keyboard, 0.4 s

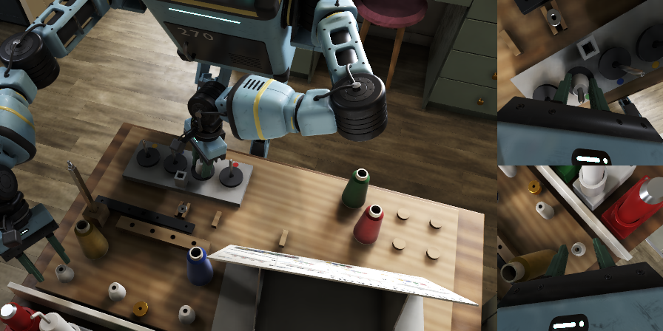R -400 889 382, 34 86 -37, -74 0 -67, 48. L -112 914 650, -15 98 -8, -56 -2 83, 32. Base. Camera 966, 0 81 58, 100 0 0

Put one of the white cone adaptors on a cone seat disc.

L> z10
